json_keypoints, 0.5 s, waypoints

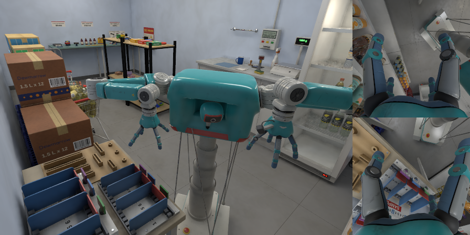R 324 -221 996, 0 0 -100, 55 84 0, 126, tips 0 -72 123, 97 0 108, 0 73 123, -96 0 108. L 389 251 1090, 0 0 -100, 0 -100 0, 126, tips 0 73 123, 73 0 123, 0 -73 123, -73 0 123. Base. Camera 1020 93 1485, -86 -24 -45, -29 96 3
{"right": {"points": [324.3, -220.6, 1115.9, 283.9, -281.9, 996.1, 364.2, -159.8, 995.7], "thumb": [0.0, -72.4, 123.0], "index": [96.6, 0.0, 108.1], "middle": [0.0, 72.9, 122.7], "ring": [-96.3, 0.0, 108.3]}, "left": {"points": [388.8, 251.1, 1210.0, 388.5, 177.9, 1090.1, 388.5, 324.0, 1089.9], "thumb": [0.0, 72.7, 123.1], "index": [72.8, 0.0, 123.1], "middle": [0.0, -72.8, 123.1], "ring": [-72.8, 0.0, 123.1]}, "base": [0.0, 0.0, 0.000]}

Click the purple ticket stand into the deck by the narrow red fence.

{"right": {"points": [319.7, -218.7, 1119.6, 279.1, -279.7, 999.8, 359.3, -157.6, 999.4], "thumb": [0.0, -72.6, 122.9], "ring": [-96.4, 0.0, 108.3]}, "left": {"points": [389.0, 251.1, 1210.9, 389.0, 177.8, 1091.0, 388.9, 323.9, 1090.8]}}
